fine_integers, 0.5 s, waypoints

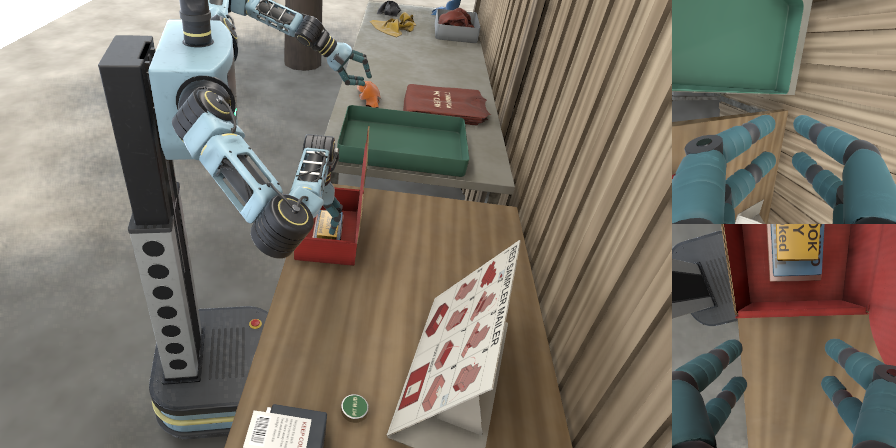R 317 -153 942, 1 0 -100, 97 -23 1, 68, tips 19 -42 131, 19 42 131, -19 42 131, -19 -42 131. L 513 351 1127, 80 -9 -60, 60 0 80, 14, tips 19 16 131, 19 -15 131, -19 -15 131, -19 15 131. Base. Camera 184 -1183 1770, 14 77 -62, 99 -13 6
31740,-15344,94186,24584,19533,122,6798,1866,-4213,13079,1857,4205,13090,-1857,4211,13109,-1857,-4217,13117,51285,35108,112679,16753,16067,7488,1439,1852,1550,13126,1857,-1509,13089,-1857,-1515,13109,-1857,1538,13102,0,0,0

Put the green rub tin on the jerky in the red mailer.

32985,-35214,92993,24742,19289,-4,6813,1866,-4214,13082,1857,4218,13084,-1857,4189,13112,-1857,-4272,13112,51249,35060,112704,16760,16077,7508,1450,1851,1595,13081,1857,-1537,13098,-1857,-1543,13118,-1857,1588,13109,-4,8,-2
